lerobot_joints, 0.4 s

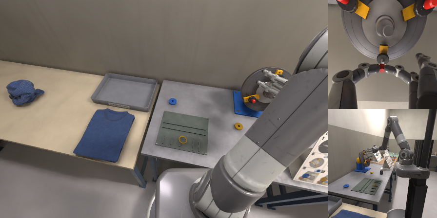R joints 36 25 -25 122 102 70 108, 560 -431 1182, 94 -19 -29, 20 98 1, 10, tips 0 -19 157, 30 97 176, 0 15 159, -30 95 176. Torso joints 834. Base. Head 0 54. Camera 14 156 1694, 59 0 -81, 0 -100 0
{"j1.pos": 35.8, "j2.pos": 25.1, "j3.pos": -24.8, "j4.pos": 121.6, "j5.pos": 101.7, "j6.pos": 69.7, "j7.pos": 108.4, "grip.pos": 7, "thumb_x.pos": 0.0, "thumb_y.pos": -18.9, "thumb_z.pos": 156.9, "index_x.pos": 30.3, "index_y.pos": 97.0, "index_z.pos": 175.9, "middle_x.pos": 0.0, "middle_y.pos": 14.6, "middle_z.pos": 159.1, "ring_x.pos": -30.3, "ring_y.pos": 94.7, "ring_z.pos": 176.0, "t1.pos": 833.8, "forward.pos": 0.0, "left.pos": 0.0, "turn_left.pos": 0.0, "pan.pos": -0.1, "tilt.pos": 53.9}

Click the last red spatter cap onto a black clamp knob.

{"j1.pos": 35.7, "j2.pos": 25.2, "j3.pos": -24.9, "j4.pos": 119.9, "j5.pos": 98.1, "j6.pos": 67.8, "j7.pos": 112.9, "grip.pos": 0, "thumb_x.pos": 0.0, "thumb_y.pos": -13.0, "thumb_z.pos": 154.1, "index_x.pos": 30.3, "index_y.pos": 96.7, "index_z.pos": 176.0, "middle_x.pos": 0.0, "middle_y.pos": 4.9, "middle_z.pos": 154.2, "ring_x.pos": -30.3, "ring_y.pos": 94.4, "ring_z.pos": 176.1, "t1.pos": 833.8, "forward.pos": 0.2, "left.pos": 0.0, "turn_left.pos": 0.0, "pan.pos": 0.0, "tilt.pos": 53.8}
